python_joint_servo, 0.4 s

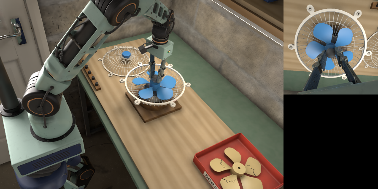R joints 24 34 47 104 -30 55 -164, 497 99 178, 0 0 -100, -35 94 0, 30. Torso joints 393. Base. Camera 6 -619 913, 36 61 -70, 88 -47 5
arm.servo_j([0.420, 0.588, 0.822, 1.823, -0.518, 0.957, -2.871])
arm.gripper.move(0.030)
torso.move(0.393)
base.move(0.000, 0.000, 0.000)

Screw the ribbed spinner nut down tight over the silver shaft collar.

arm.servo_j([0.405, 0.580, 0.802, 1.823, -0.503, 0.951, -2.800])
arm.gripper.move(0.000)
